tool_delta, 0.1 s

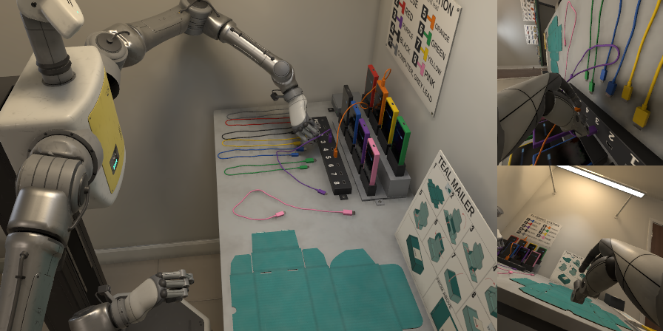R -176 931 664, 81 44 38, 47 -88 2, 9, tips 17 33 122, 18 68 124, 7 47 81, -11 44 71. L 187 963 1258, 71 71 -6, 24 -16 96, 7, tips 17 -34 122, 18 -67 124, 7 -48 78, -11 -44 69. Base. Camera 1025, -3 65 76, 100 4 0

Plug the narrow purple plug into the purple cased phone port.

R500500500500500500500t500500500i500500500m500500500r500500500 L499486490499522520501t500501500i500500500m499500502r500500501 B500500500
